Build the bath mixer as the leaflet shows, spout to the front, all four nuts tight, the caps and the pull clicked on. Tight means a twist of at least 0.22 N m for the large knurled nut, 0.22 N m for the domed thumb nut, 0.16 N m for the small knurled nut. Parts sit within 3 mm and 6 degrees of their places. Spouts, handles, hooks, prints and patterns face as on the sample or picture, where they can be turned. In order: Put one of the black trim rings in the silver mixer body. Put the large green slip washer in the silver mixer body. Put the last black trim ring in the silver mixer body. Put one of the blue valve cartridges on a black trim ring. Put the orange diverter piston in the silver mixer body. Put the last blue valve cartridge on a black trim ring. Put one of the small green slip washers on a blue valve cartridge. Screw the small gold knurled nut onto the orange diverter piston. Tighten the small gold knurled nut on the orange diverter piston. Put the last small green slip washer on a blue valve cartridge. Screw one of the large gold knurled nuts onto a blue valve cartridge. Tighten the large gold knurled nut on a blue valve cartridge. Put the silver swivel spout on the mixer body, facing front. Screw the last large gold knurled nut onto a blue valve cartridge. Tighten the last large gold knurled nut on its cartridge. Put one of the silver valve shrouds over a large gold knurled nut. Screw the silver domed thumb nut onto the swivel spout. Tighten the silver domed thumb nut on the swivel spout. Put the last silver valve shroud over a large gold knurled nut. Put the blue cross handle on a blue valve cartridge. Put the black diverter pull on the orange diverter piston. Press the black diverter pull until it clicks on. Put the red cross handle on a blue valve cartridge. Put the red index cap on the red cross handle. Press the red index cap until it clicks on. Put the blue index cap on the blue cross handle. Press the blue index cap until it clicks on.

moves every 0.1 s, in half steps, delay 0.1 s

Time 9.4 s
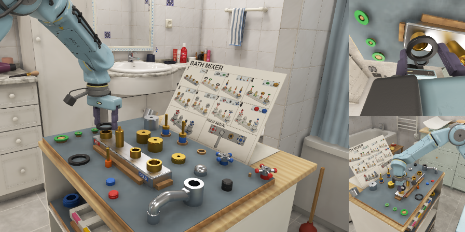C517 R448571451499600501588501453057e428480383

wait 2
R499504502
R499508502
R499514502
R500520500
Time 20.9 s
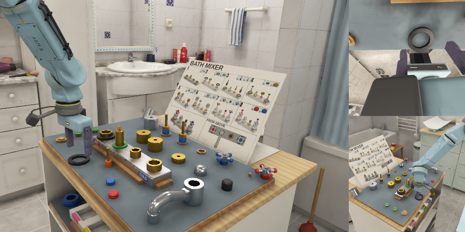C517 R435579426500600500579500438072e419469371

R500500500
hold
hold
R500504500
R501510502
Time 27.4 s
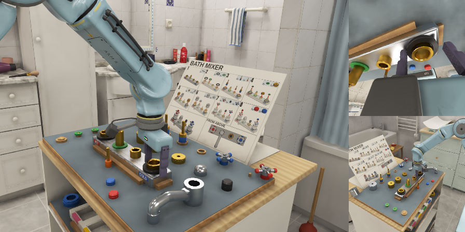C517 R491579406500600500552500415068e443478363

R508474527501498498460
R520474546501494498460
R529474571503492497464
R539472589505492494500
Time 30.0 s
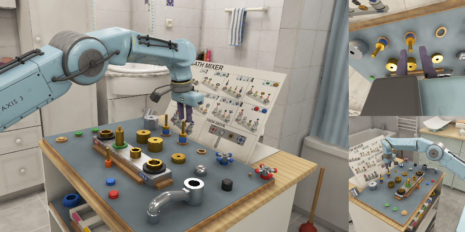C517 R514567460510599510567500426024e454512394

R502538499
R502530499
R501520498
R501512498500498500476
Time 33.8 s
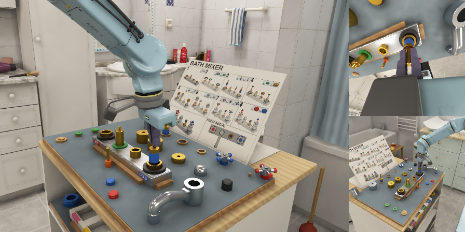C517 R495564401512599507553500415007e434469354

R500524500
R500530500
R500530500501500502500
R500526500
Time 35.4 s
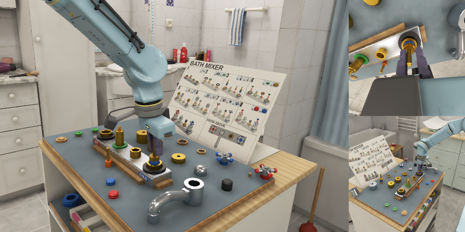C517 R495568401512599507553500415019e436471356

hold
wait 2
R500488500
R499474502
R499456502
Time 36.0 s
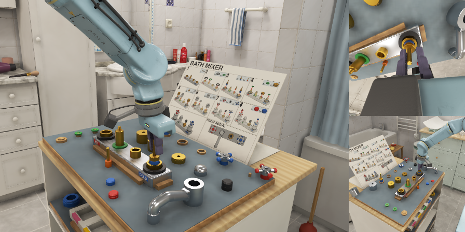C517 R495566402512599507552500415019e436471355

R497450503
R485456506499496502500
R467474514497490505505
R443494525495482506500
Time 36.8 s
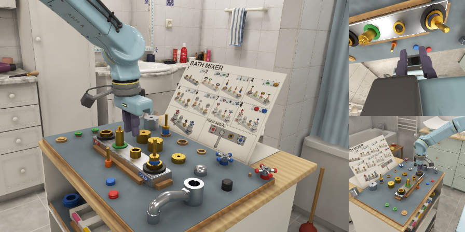C517 R476560410505600504568500427024e427466355

R437530527495480506500
R454528520497486503500
R469528514497490503500
R481524508
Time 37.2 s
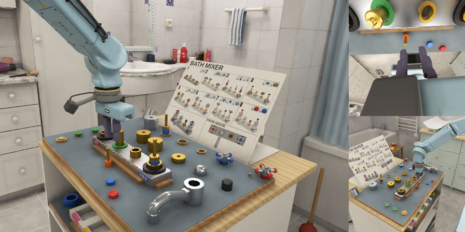C517 R464566415501600501578500437024e426467359

R493516504498498501500
R498508501
hold
hold
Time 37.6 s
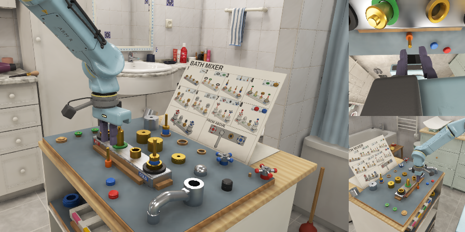C517 R462569416500600500579500438024e427468362

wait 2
R500504500
R500510500
R500520500
R500528500
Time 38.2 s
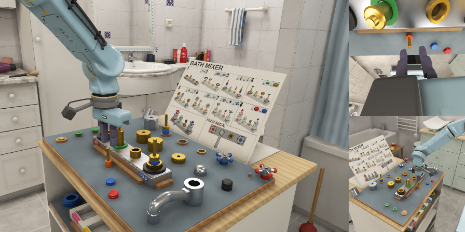C517 R462570416500600500579500438024e427468362

R500536500
R502538499
R502528499500498500500
R501518498500498500476
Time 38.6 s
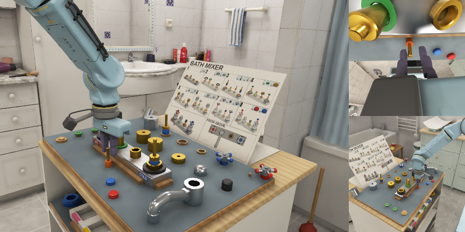C517 R462578416500600500579500438024e431471365

hold
R502502499500502500500
hold
hold
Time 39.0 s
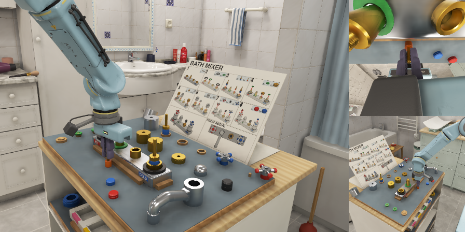C517 R462580416500600500579500439007e431472366

hold
R500488500
R502474499
R508454500502502499500e491488476
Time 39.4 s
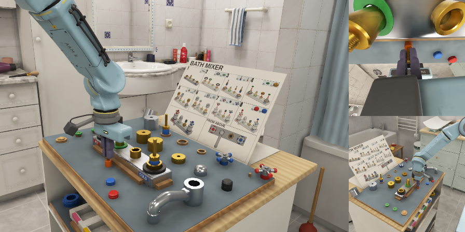C517 R463579416500600500579500438006e431471365

R517442501500504500500
R528448502500508500500
R535462504500510500500
R532478503501510502500
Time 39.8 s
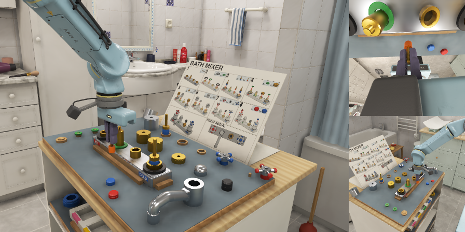C517 R466568416500600500577500436006e429469361

R528488502500508500500
R528492502500506500500
R530490504500508500500
R534492502500510500500
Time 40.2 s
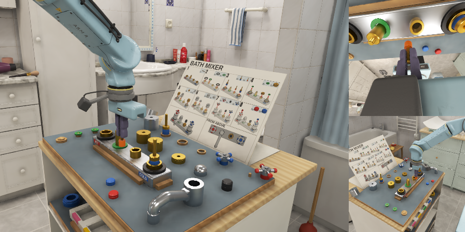C517 R473564416500600500572500431006e431470361

R535494504500510500500
R528500502500508500500
R515504502
R506504500
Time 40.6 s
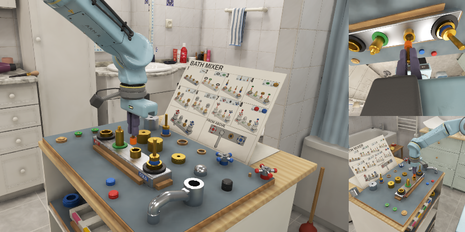C517 R480563417500600500567500426006e434472362

hold
hold
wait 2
R500504500
R500508500
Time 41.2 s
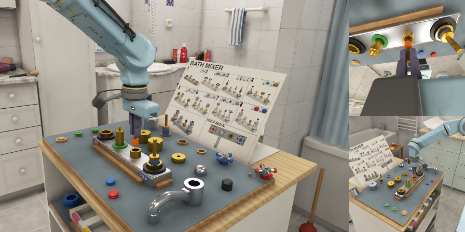C517 R481564417500600500567500426006e435472362

R500514500
R499518498
R500524500
R502528499
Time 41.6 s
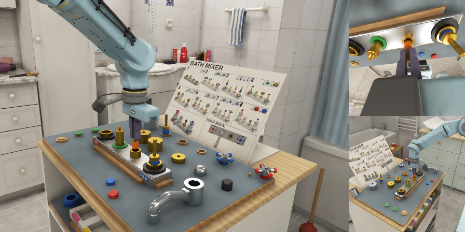C517 R481567417500600500567500426006e435473363

R500528500
R500528500
R500524500
R500520500
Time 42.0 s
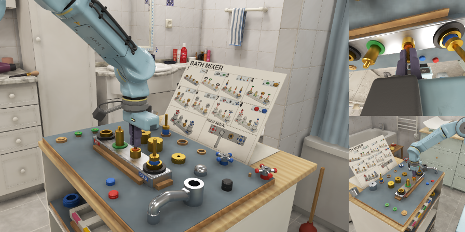C517 R481572417500600500567500426006e437475365

hold
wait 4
R500512500
R500506500
R500502500
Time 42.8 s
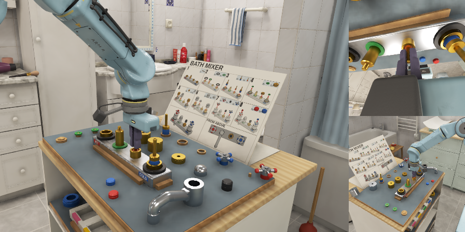C517 R481572417500600500567500426006e438475365

R500500500500502500513
hold
hold
hold
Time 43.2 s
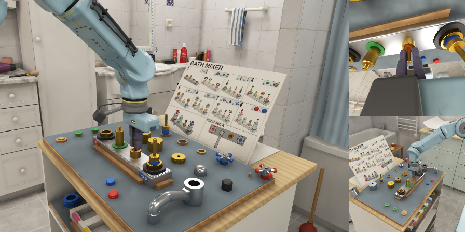C517 R481572417500600500567500425016e437475365

hold
hold
hold
R500488500
R499474502
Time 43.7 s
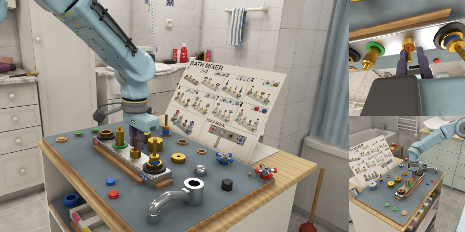C517 R481572417500600500567500425019e437475365

R499466502
R499466504
R505472515502500499500
R510480535503498497505
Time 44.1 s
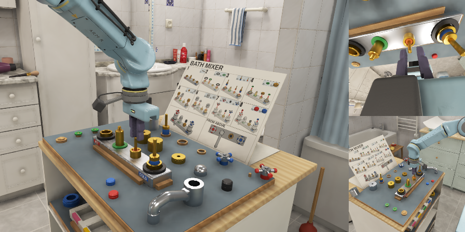C517 R481565418500600500566500425019e435473363

R518488559503494495500
R526490580505492494500
R529494591507492494500
R530496595508492493500
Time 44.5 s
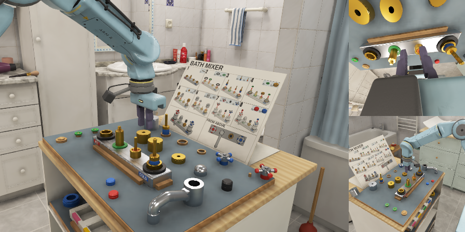C517 R485562432504600503570500428024e437477369

R530498600508492493500
R530500595508492493500
R530498595508492491500
R529498591507492494500
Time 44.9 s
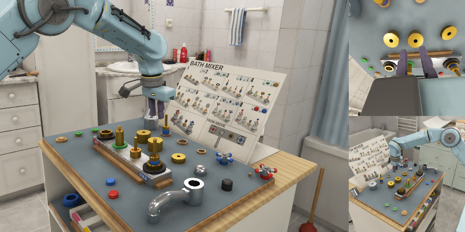C517 R492561453508599510574500433024e442488382

R525500584507492494500
R524504574507494494500
R518502559507494496500
R514504548505496496500
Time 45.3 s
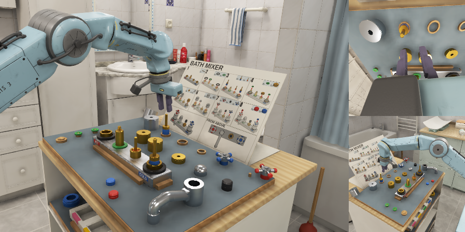C517 R498561471512598514578500437024e446503395

R511506530503498497500
R505508517
R504504505
hold
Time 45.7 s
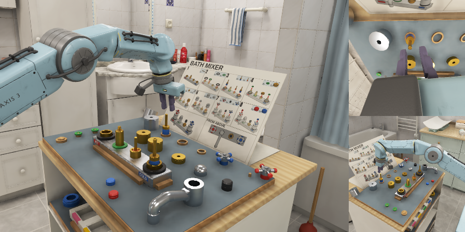C517 R499563476513598516579500438024e447512400

hold
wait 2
R500504500
R500510500
R500516500
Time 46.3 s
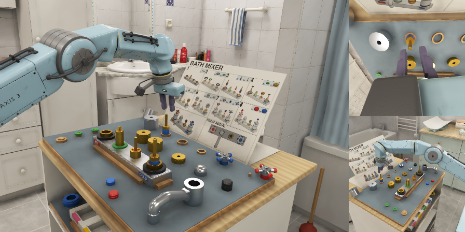C517 R499563476513598516579500438024e447512401

R500522500
R500532500
R500540500
R502538499
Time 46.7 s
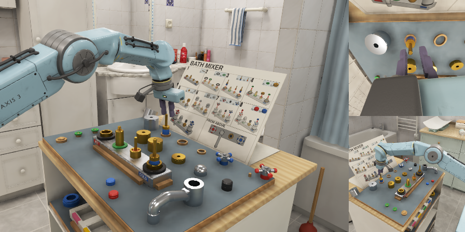C517 R499569476513598516579500438024e447513400

R502530499
R501520498500498500500
R501512498500498500476
hold
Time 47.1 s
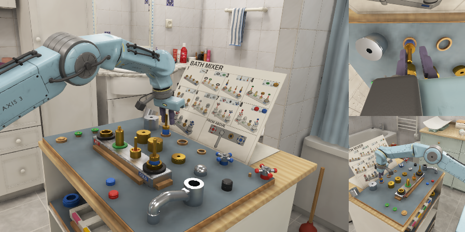C517 R500575476513598516579500439024e448514400

R500502500500502500500
hold
hold
hold
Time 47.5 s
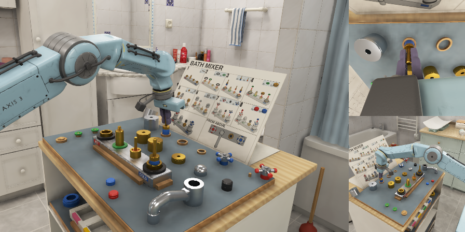C517 R500575476513598516579500438008e448514400

R500486500
R498474499
R482462489500498500500
R462460478500496500500
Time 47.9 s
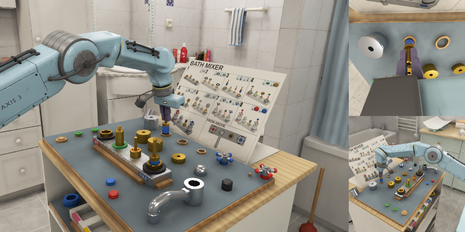C517 R498571475513598516579500439007e447510399

R442464467500494500500e476418455
R429472458500492500500
R421476453500490500500
R416478450500490500500
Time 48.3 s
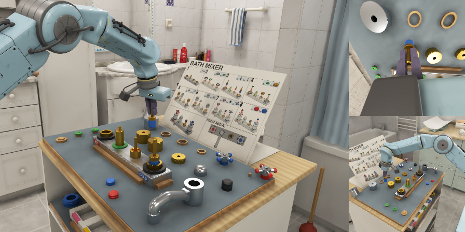C517 R484564467512598518582500443007e440492388

R414482448498490501500
R414484448498492501500
R419486453499492502500
R429488458501492502500
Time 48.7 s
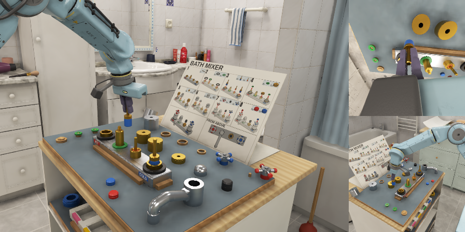C517 R467560457511598518586500448007e432480380

R442492465500492500500
R452496473
R468502482498496501500
R483504491
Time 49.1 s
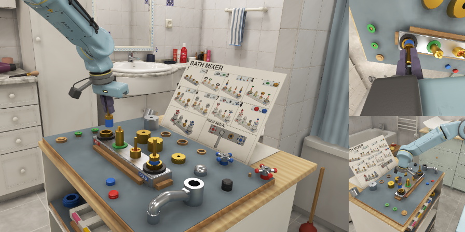C517 R455559450510598519588500452007e425472373

R494502495
R498500499
hold
hold
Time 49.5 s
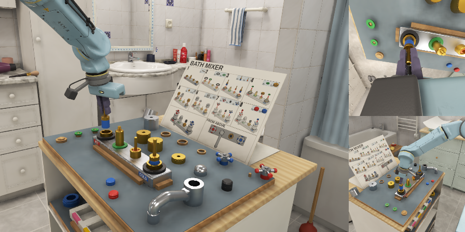C517 R453560449510598518588500453007e424472372

hold
R500504500
R500508500
R500514500
R500520500
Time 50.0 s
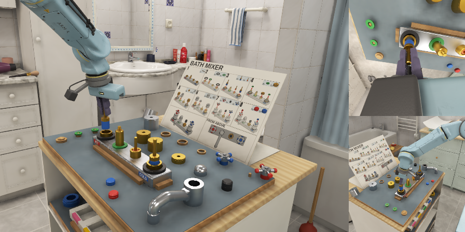C517 R453561449510598518588500453007e424472372

R500524500
R500524500
R500524500
R500530500
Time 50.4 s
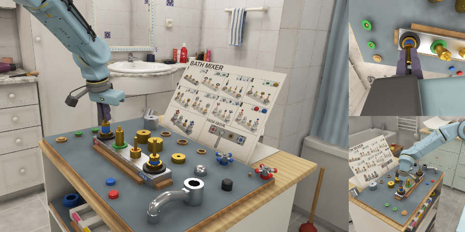C517 R453565449510598519588500453007e425473374

R500532500
R500530500
hold
hold
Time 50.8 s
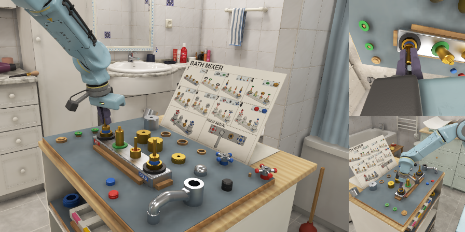C517 R453568449510598519588500453007e425474375

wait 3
R500514500
R500508500
R500504500
R500500500500500500511
hold
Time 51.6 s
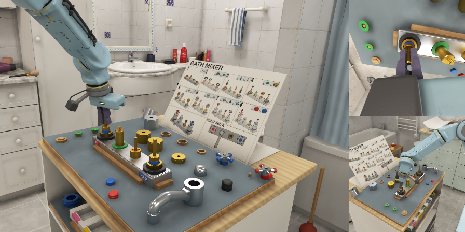C517 R453568449510598519588500453007e425474375

R500500500500502500500
hold
hold
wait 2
R500486500
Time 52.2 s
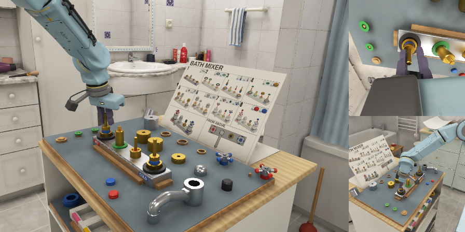C517 R453568450510598519588500452019e425474375

R498470501
R496450501
R493440504498500501518
R479452513497500503500
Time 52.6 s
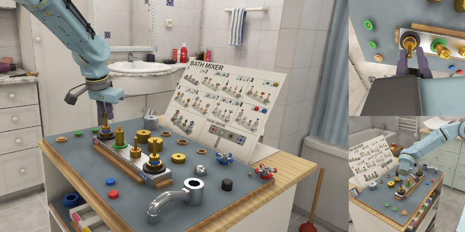C517 R453562450510598519588500452019e423472373

R459476525493500504500
R440506537489500505500
R425530543488498508500
R421546544486498508500
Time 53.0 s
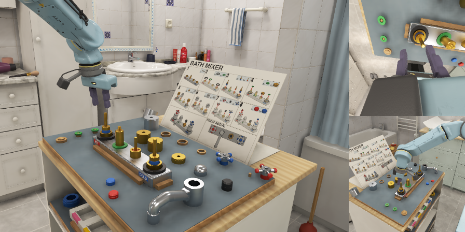C517 R445556455507599514588500452037e420472376

R425552543485500506500
R434556538489500505500e496540557
R446556531491500505500
R466550520495500504500
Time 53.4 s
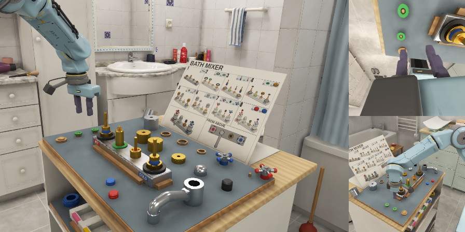C517 R428567464502600504588500453037e418480389

R477544513497498503500
R489530505
R497520503
R500508500
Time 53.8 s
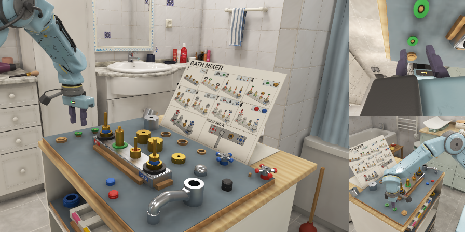C517 R423576467500600500588500453037e418486396

hold
R500500500
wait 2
R500506500
R500510500
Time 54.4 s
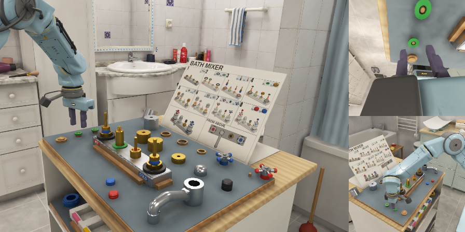C517 R423577467500600501588500453037e418486396

R500516500
R500518500
R500522500
R502524499
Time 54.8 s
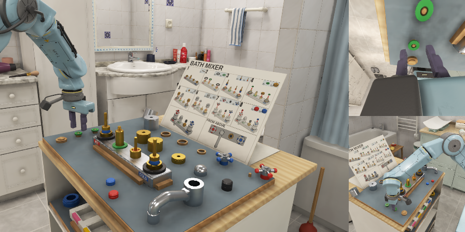C517 R423580467500600501588500453037e419487397

R503520497
R504512499500500500463
hold
hold
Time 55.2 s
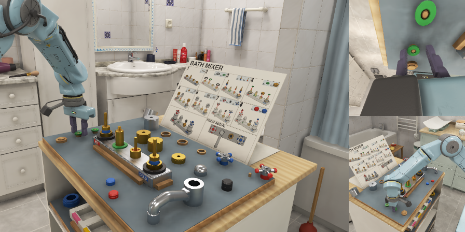C517 R423585467500600501588500453033e419489398

hold
hold
hold
R500486500
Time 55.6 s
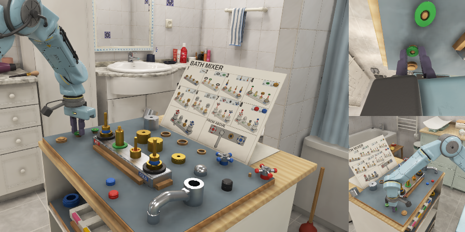C517 R423585467500600501588500453022e419489398

R499468498
R503442497
R511420495
R525410484
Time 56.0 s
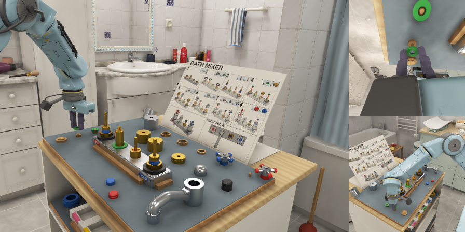C517 R424578467500600501588500453022e419486396

R541414475
R559432466
R571450458
R574470455
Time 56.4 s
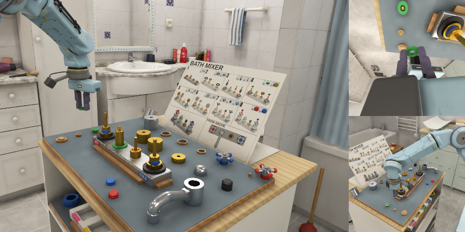C517 R432560462500600501588500453022e419479386

R567484459
R557492466
R544496472
R530502483
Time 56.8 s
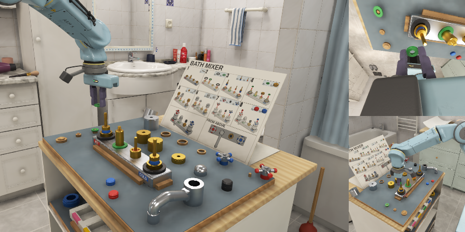C517 R447555453500600501588501453022e424476379

R518504490
R507504496
hold
hold
